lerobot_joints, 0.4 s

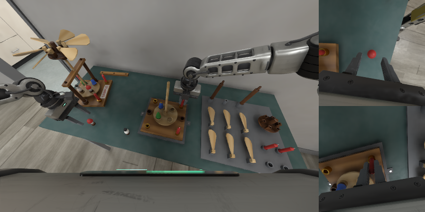R joints 88 30 -115 96 -95 65 -97, 433 -122 876, 0 0 -100, -26 -97 0, 13. L joints 71 81 -99 101 -76 61 91, 342 365 873, -6 -34 -94, -98 18 0, 50. Torso joints 473. Base. Head 0 57. Camera 110 0 1333, 55 0 -84, 0 -100 0
{"right_j1.pos": 87.9, "right_j2.pos": 29.9, "right_j3.pos": -114.6, "right_j4.pos": 96.2, "right_j5.pos": -94.9, "right_j6.pos": 65.0, "right_j7.pos": -97.2, "right_grip.pos": 12, "left_j1.pos": 70.8, "left_j2.pos": 81.1, "left_j3.pos": -99.3, "left_j4.pos": 100.8, "left_j5.pos": -76.3, "left_j6.pos": 60.8, "left_j7.pos": 90.9, "left_grip.pos": 45, "t1.pos": 473.3, "forward.pos": 0.0, "left.pos": 0.0, "turn_left.pos": 0.0, "pan.pos": 0.1, "tilt.pos": 56.9}

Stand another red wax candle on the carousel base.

{"right_j1.pos": 87.3, "right_j2.pos": 29.6, "right_j3.pos": -114.8, "right_j4.pos": 95.7, "right_j5.pos": -95.4, "right_j6.pos": 64.6, "right_j7.pos": -97.2, "right_grip.pos": 7, "left_j1.pos": 70.5, "left_j2.pos": 81.0, "left_j3.pos": -99.4, "left_j4.pos": 100.8, "left_j5.pos": -76.4, "left_j6.pos": 60.2, "left_j7.pos": 91.2, "left_grip.pos": 45, "t1.pos": 473.2, "forward.pos": -0.2, "left.pos": 0.0, "turn_left.pos": 0.0, "pan.pos": 0.1, "tilt.pos": 56.9}
